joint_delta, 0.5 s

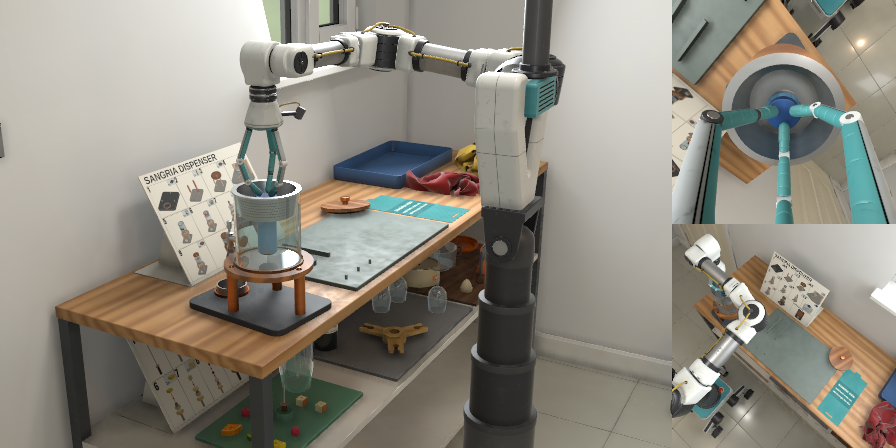R joints 98 7 -89 94 97 -91 -18, 525 134 292, 0 0 -100, -26 96 0, 18, tips 0 -16 199, 13 7 199, -13 8 199. Torso joints 455. Base. Camera -501 1692 846, 45 -83 -32, -88 -48 -1

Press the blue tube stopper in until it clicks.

R486499490498486510498501t500501501i500500500m500500500 B500500500
